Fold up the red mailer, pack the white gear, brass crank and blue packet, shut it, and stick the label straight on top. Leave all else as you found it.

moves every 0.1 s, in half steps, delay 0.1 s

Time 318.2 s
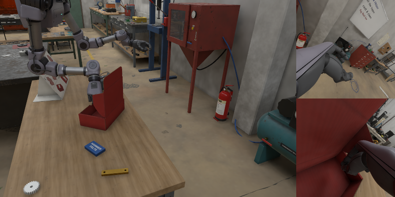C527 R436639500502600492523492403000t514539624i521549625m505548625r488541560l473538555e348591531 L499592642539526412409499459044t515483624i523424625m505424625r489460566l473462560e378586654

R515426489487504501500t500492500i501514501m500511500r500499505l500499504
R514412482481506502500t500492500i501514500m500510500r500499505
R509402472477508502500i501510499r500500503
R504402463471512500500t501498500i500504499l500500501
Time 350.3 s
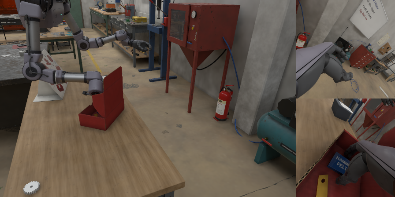C527 R437661527500600501530499595079t514499624i525594626m505594625r489540565l473538558e356590503 L499592642539526412409499459044t515483624i523424625m505424625r489460566l473462560e378586654

R500494500l500500501
R500470500
R499444498
R496426497
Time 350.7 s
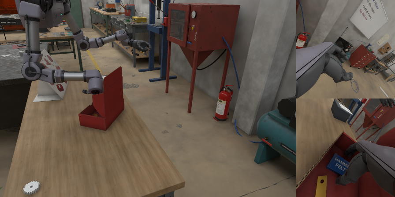C527 R437655527500600501530499595080t514499624i525594626m505594625r489540566l473538559e355589501 L499592642539526412409499459044t515483624i523424625m505424625r489460566l473462560e378586654

R490422494499500503500
R479426483499504512500
R465440472495510522500
R447458458489516538500
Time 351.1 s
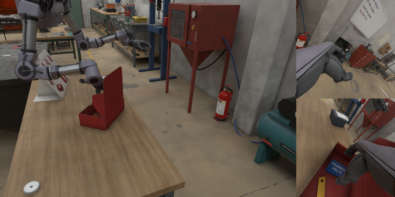C527 R433640524493600499533503594080t515499624i525594626m505594625r489540566l473538559e351585492 L499592642539526412409499459044t515483624i523424625m505424625r489460566l473462560e378586654

R434470449484522552500
R427476439478526557500
R426480433473528555500
R427482428469530552500
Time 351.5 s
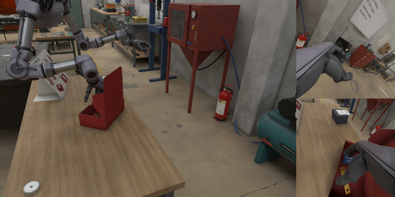C527 R417634512456589490543531585080t515499624i525594626m505594625r489540566l473538559e351579479 L499592642539526412409499459044t515483624i523424625m505424625r489460566l473462560e378586654

R432484426464534550500
R439488423458538546500
R449494420454540539500
R463500418452544529500
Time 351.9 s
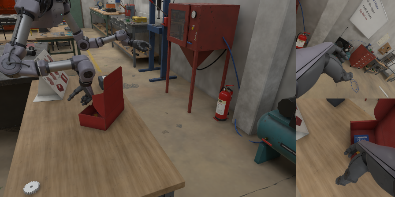C527 R402631496426566484547566558080t515499624i525594626m505594625r489540566l473538559e350571469 L499592642539526412409499459044t515483624i523424625m505424625r489460566l473462560e378586654

R476506416450548521500
R485516416451552512500
R490524418452554505500
R497532419453558498500
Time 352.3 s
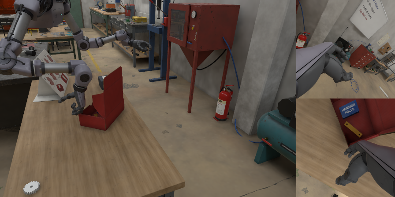C527 R398633479415553494552585513080t515499624i525594626m505594625r489540566l473538559e350564461 L499592642539526412409499459044t515483624i523424625m505424625r489460566l473462560e378586654

R502536420456558492500
R505538416456558487500
R507540411457560483500
R506538409459558479500
